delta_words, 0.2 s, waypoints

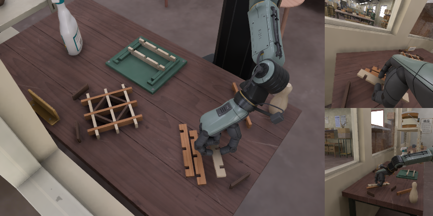R 137 737 379, 0 94 -34, -100 -3 -9, 8, tips 23 36 129, 24 74 131, 8 53 82, -14 50 72. Base. Camera 777, -2 80 59, 100 2 0

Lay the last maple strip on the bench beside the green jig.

R left 13 away 19 cw 1 close 3t500503499i500498499m500500500r500500500 B500500500
